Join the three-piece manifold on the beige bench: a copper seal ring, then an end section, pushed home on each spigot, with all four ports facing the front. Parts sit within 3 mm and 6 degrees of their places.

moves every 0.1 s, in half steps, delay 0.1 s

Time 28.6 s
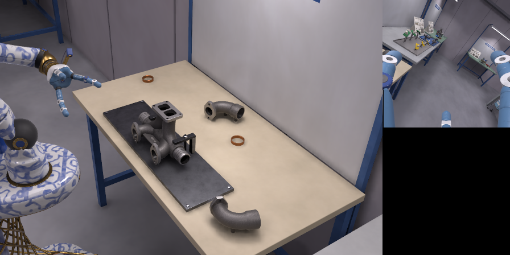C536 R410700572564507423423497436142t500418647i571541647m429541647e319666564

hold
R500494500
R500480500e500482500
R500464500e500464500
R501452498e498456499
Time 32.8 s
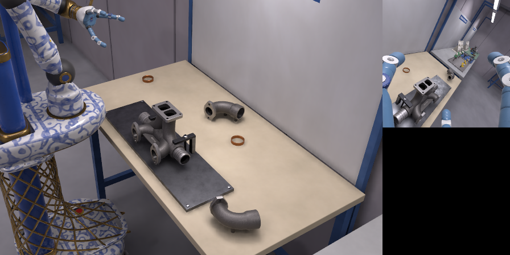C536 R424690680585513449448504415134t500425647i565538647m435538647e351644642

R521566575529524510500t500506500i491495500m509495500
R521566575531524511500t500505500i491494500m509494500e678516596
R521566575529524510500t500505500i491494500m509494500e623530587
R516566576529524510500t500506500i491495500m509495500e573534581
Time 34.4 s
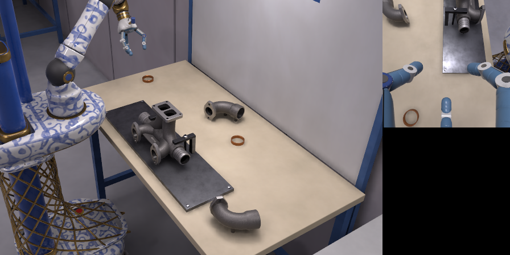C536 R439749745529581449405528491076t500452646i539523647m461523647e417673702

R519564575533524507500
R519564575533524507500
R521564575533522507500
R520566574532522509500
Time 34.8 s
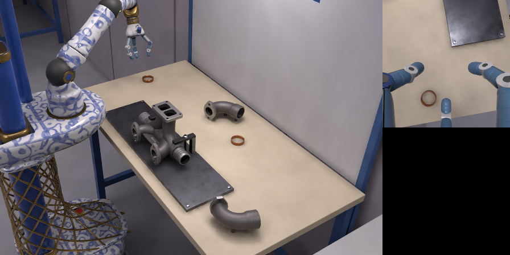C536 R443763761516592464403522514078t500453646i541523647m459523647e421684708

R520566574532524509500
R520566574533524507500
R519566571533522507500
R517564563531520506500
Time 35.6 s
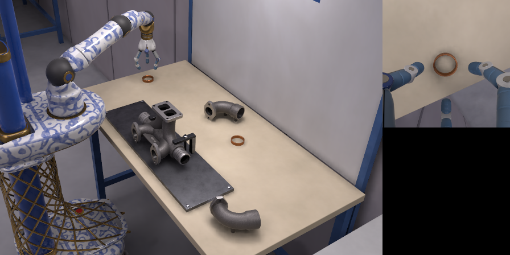C536 R449789786500600497411501545078t500453646i541523647m459523647e427704713

hold
hold
hold
hold
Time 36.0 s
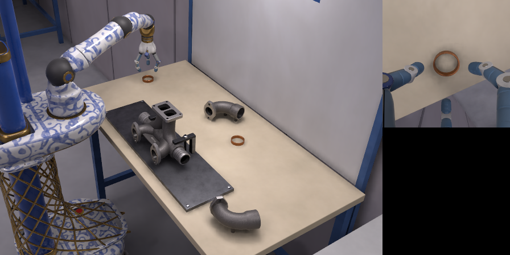C536 R450792787500600500411500546078t500453646i541523647m459523647e428704712

hold
hold
R499498502
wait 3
R503520495
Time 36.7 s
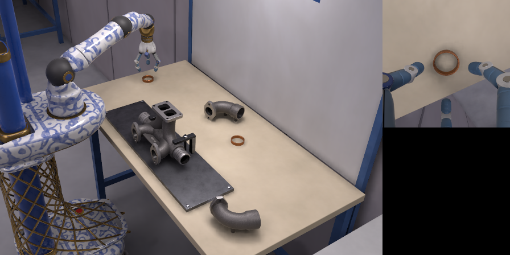C536 R449791787500600500411500546078t500453646i541523647m459523647e428704713

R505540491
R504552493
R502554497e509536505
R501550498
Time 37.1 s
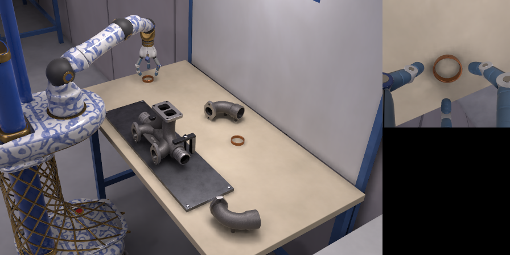C536 R450800786500600500411500546078t500453646i541523647m459523647e429710713

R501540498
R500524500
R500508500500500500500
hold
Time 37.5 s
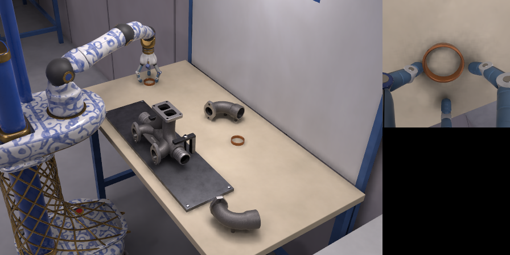C536 R450807786500600500411500546078t500453646i541523647m460523646e429714714

hold
R500484500
R499468497
R506462482
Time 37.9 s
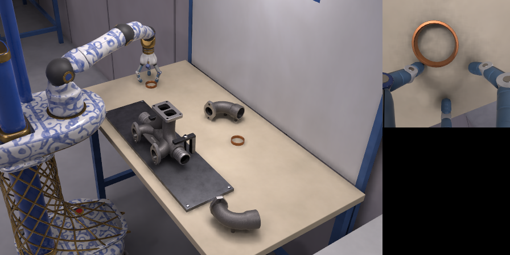C536 R450806786500600500411500546078t500453646i541523647m460523646e429713713

R514466464
R520480445
R523496437
R517514450
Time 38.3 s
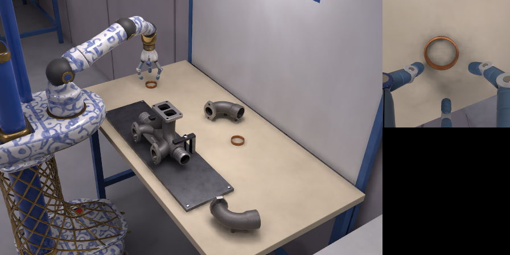C536 R453800777500600500411500546078t500453646i541523647m460523646e435701705

R511528469
R505534487
R502530497
R500518500
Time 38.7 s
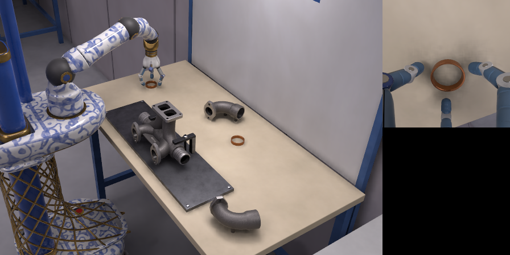C536 R455805771500600500411500546078t500453646i541523647m460523646e437703703

hold
hold
Rt500503500i498499500m502499500
Rt500508500i493496500m507496500
Rt500512500i490494500m510494500
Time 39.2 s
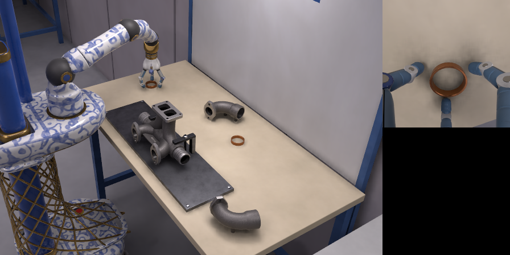C536 R455807771500600500411500546076t500454646i540523647m460523646e437703704

Rt500512500i490494500m510494500
Rt500504500i496498500m503498500
Rt500504499i492496498m508496498
Rt500512496i481490493m519490493
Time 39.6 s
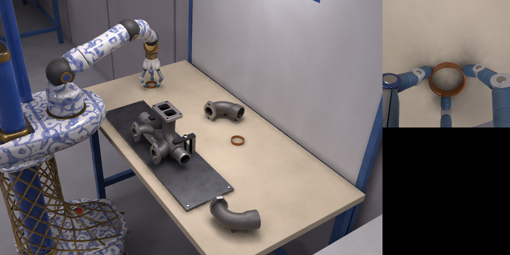C536 R455807771500600500411500546056t500466646i532518647m468518646e437703704

Rt500521492i470484486m529484486
Rt500522491i470484485m530484485
Ri470484486m529484486
hold
Rt500520492
hold
R500496500
R499478497496502495500
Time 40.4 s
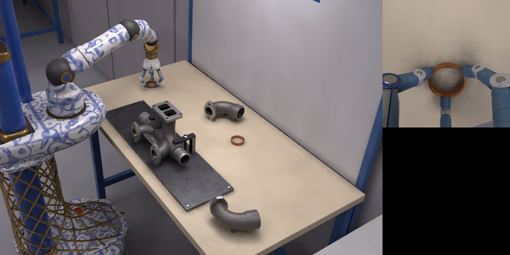C536 R455807771500600500411500546052t500467645i531517646m469517646e437703704

R499460490492504491500
R497454473487506483500
R495456453479508476500
R493464440476508474500
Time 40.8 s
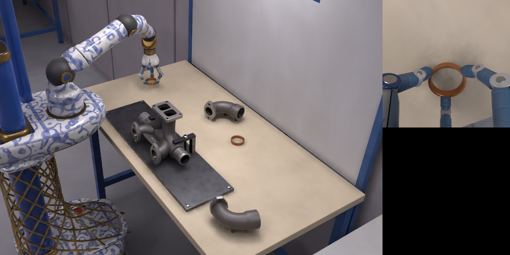C536 R455799767509599493413511549052t500467645i531517646m469517646e432693704

R492474433474510473500
R494484427472510472500e467468509
R492488426472510472500
R492492426472510472500i470485486m530485486
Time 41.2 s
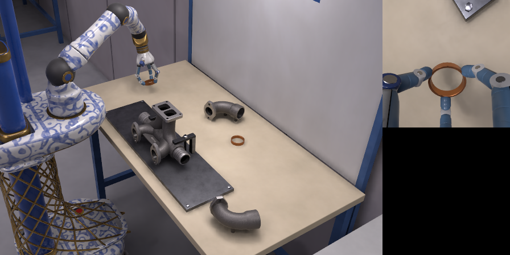C536 R454794752526593474421536550052t500467645i531517646m469517646e424685706

R492494426473510471500
R492496426473510471500
R491498423472510472500
R488500424472510472500
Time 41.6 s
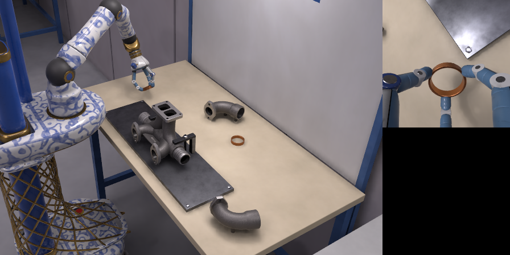C536 R453792736541580456435560547052t500468645i531517646m469517646e417683710

R488502424473510471500
R488504424473512471500
R487504426472512472500
R487506426472510472500
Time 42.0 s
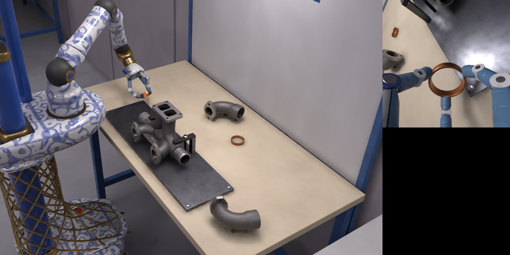C536 R451792720551560439452579538052t500468645i531517646m469517646e412687715

R486506425474510473500
R485506427475510472500
R485508427475510472500
R484508428474510473500
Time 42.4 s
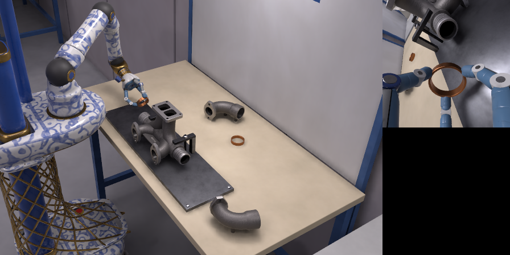C536 R448793704556537426472593525052t500468645i531517646m469517646e408695721

R485508429474510473500
R496506435476510474500e502560517
R507504444480508479500
R516502456487506486500
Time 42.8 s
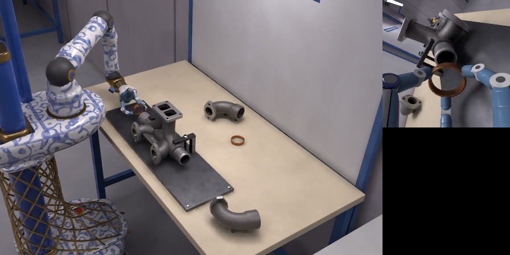C536 R446793689555512418492599509052t500468645i531517646m469517646e408707725

R515502470493504492500
R509500484
R503500495498500499500
Ri469486486
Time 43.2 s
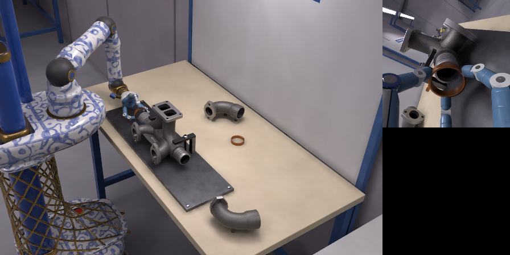C536 R448793683554505416497600505052t500468645i531517646m469517646e409710725

hold
hold
R502500497
R504500493
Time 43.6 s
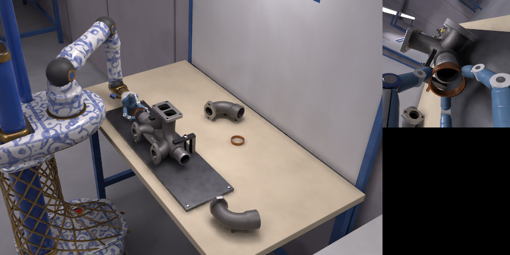C536 R448793683554505416497600504052t500468645i531517646m469517646e409710725

R505502491
R504502493
R504500493500498500500
R505500491
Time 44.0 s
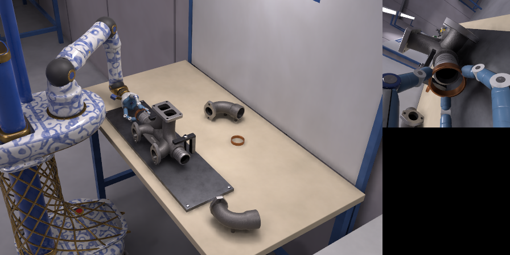C536 R449794682554505416497600504052t500468645i531517646m469517646e409710725

R505500491
R505500491
R508498491
R508498491
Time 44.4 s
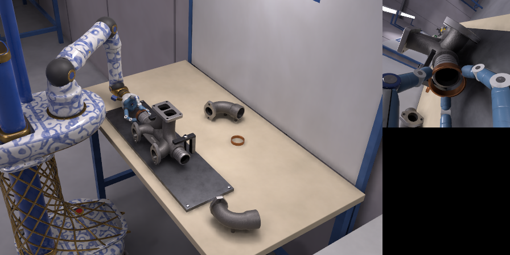C536 R450794680555505416497600504052t500468645i531517646m469517646e410710725

R506500490
R505500491
R506498490
R506498490t500519493m530486486
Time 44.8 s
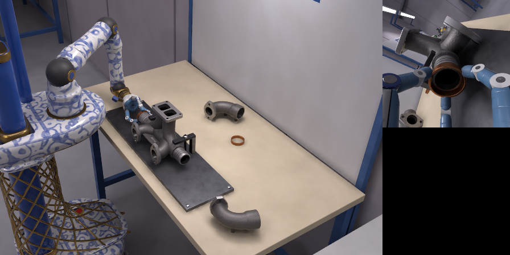C536 R452794678555505416497600504052t500468645i531517646m469517646e411710724

R505500491
R507500492
R507500492
R506498490
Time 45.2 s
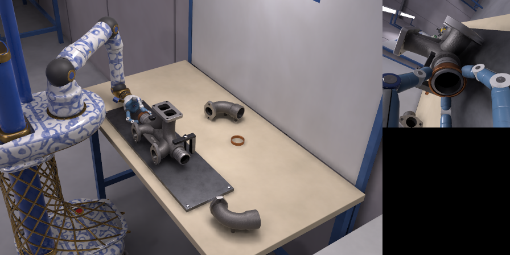C536 R453794676555505416497600504052t500468645i531517646m469517646e412710724

R506498490
R508500491
R508500491
R505498491
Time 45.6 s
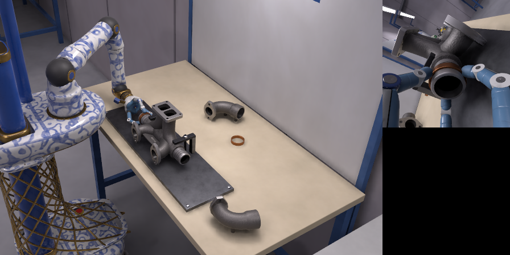C536 R454794674555505416497600504052t500468645i531517646m469517646e413710723

R505498491
R508500491
R508500491
R508498491
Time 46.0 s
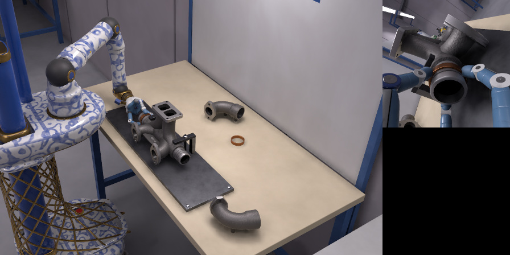C536 R455794672554505416497600504052t500468645i531517646m469517646e414710723

R507498492
R507498492
R508500491
R508500491
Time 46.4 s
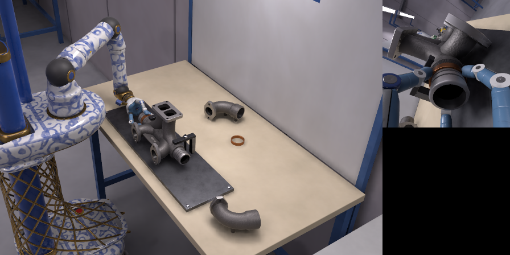C536 R457794670554505416497600504052t500468645i531518646m470518646e415710723

R508498491
R508498491
hold
hold
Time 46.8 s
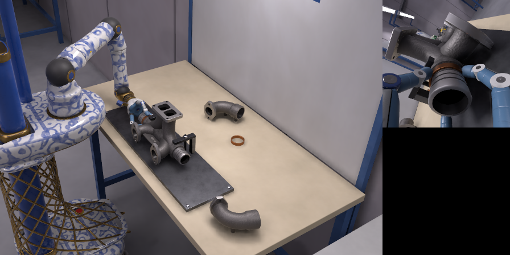C536 R457794669554505416497600504052t500469645i531518646m470518646e415710722

Rt500498500i489495497m510495497
Rt500484500i511507500m488507500
Rt500483500i512507501m488507501
Rt500484500i513508501m487508501
Rt500499501i510505500m492505500
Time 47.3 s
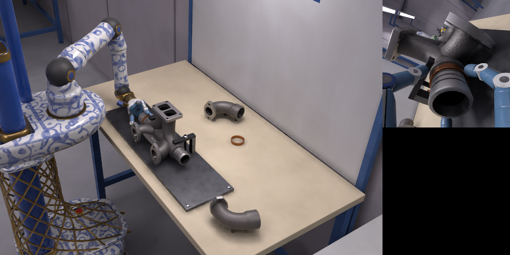C536 R458794668554505416497600504070t500457645i537522646m463522646e415710722

Rt500504501i501501500m499500500
Rt500506501i497498500m502498500
Rt500503501
Ri497498500
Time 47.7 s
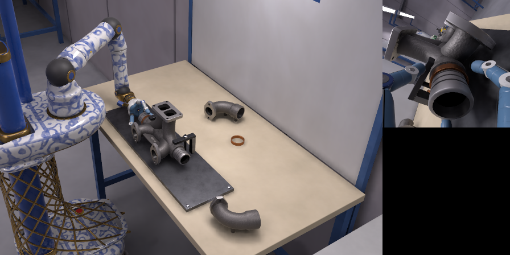C536 R458794668555505416497600504078t500456646i543525647m458524646e415710722

hold
hold
hold
R487500518t500492500i503502500m497502500
R475500536502500501500t500486500i508505500m492505500
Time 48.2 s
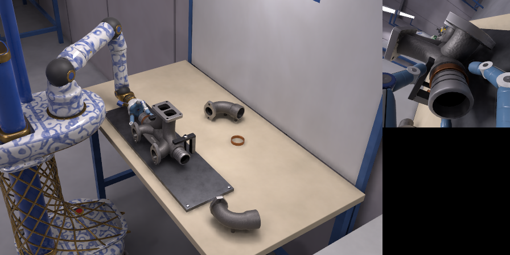C536 R457794670555505416497600504077t500456647i541524647m459524646e415710723

R473496547512500503500t500482500i512507500m487507500
R479490548524502502500t500482500i515509500m485509500
R489482551530504504500t500482500i516509500m484509500
R500476553535504504500t500482500i517510500m484509500
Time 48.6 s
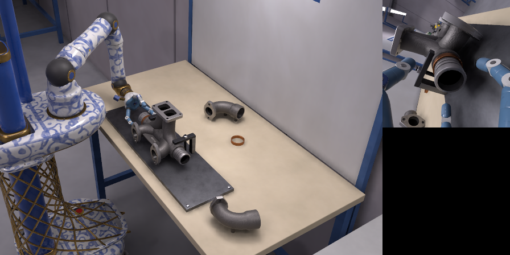C536 R453792680553518418495598519116t500434647i557533647m443533647e411701722

R512470551536504505500t500487501i514508500m486508500
R519468548538502506500
R524468546539502504500t500495500
R529466542537504503500t500496499
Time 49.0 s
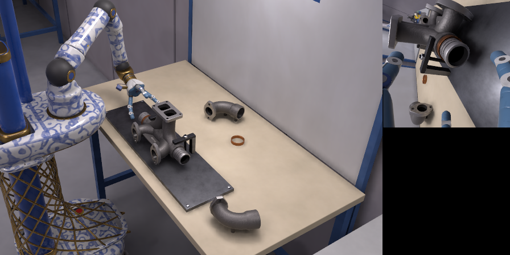C536 R456787691551542425493589545142t500420648i571541647m429541647e412684713

R533466542536504505500t500498499
R534468541538502506500
R535468539539502504500
R535470539538502506500
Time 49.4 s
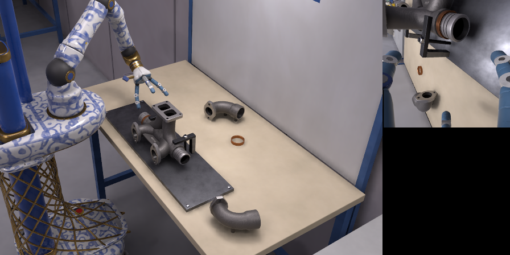C536 R463780700547563439492573568142t500418647i571541647m429541647e413671703

R537470540538502506500
R539472541539504504500
R540474539539504504500
R540474539538502506500
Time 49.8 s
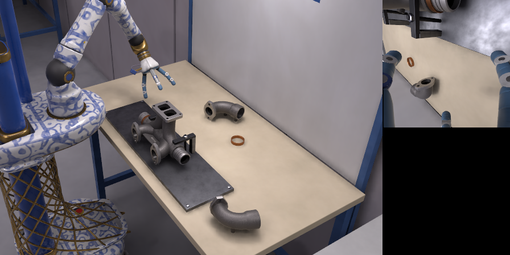C536 R471775709544579458492550586142t500418647i571541647m429541647e414663692

R537476540538502506500
R537480540539502504500
R538482543539502504500
R537484544538502506500
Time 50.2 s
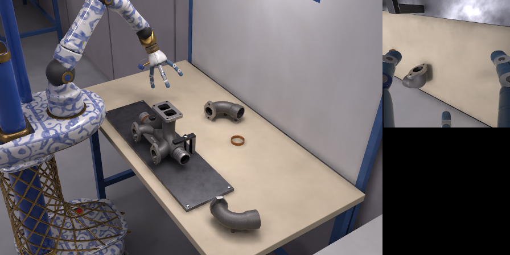C536 R479771718541589480492525597142t500418647i571541647m429541647e416660684

R533488547538502506500
R532492549539504504500
R529494549539504504500
R525498549538502506500
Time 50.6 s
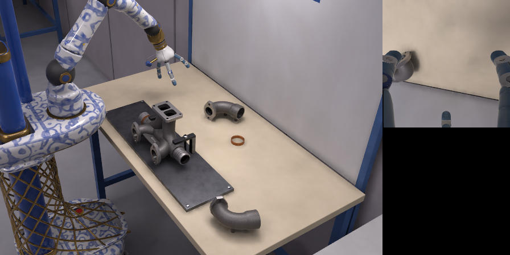C536 R486769729538593505494497600142t500418647i571541647m429541647e421660679

R521500547536502505500
R517500542532502505500
R510502531523500504500
R506504522517500503500
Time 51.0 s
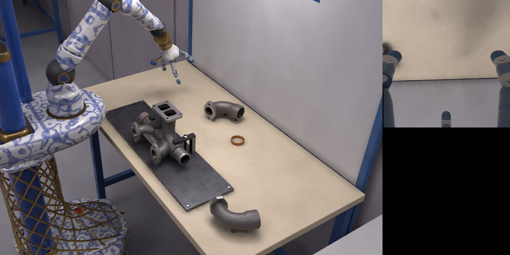C536 R490768739535591524496476597142t500418647i571541647m429541647e426662675

R502502513
R500500504504500500500
hold
hold
